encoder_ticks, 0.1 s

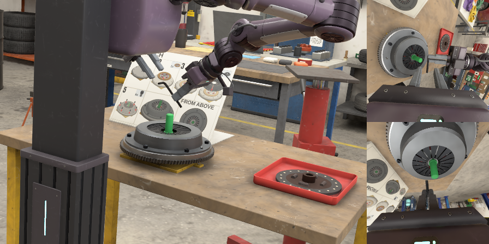R joints 71 58 -97 124 -37 1 57, 366 -16 987, 0 70 -71, -100 0 1, 6. L joints 82 70 -97 132 -42 11 -28, 358 63 1051, 0 -71 -71, 1 -71 71, 30. Torso joints 822. Base. Camera -986 -742 1296, 86 45 -24, 48 -87 9
2858,2702,948,3458,1627,2064,2702,6,2986,2842,949,3555,1569,2170,1728,30,822,0,0,2048

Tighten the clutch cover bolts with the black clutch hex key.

2858,2694,949,3445,1626,2071,2702,0,2985,2835,949,3540,1569,2177,1725,30,822,-33,3,2006
